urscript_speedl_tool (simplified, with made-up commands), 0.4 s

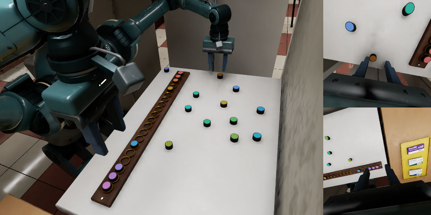R -117 252 249, 0 100 0, -40 0 -92, 44. L 171 479 810, -1 100 0, -92 -1 40, 44. Base. Camera 532, -8 63 77, 99 12 0

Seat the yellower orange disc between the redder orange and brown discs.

right: speedl(in_tool([0.000, 0.000, 0.000, 0.00, 0.00, 0.00]), a=5)
right: rq_move(154)
left: speedl(in_tool([-0.010, -0.024, 0.038, 0.00, 0.00, 0.00]), a=5)
left: rq_move(152)
set_base([0.000, 0.000, 0.000])
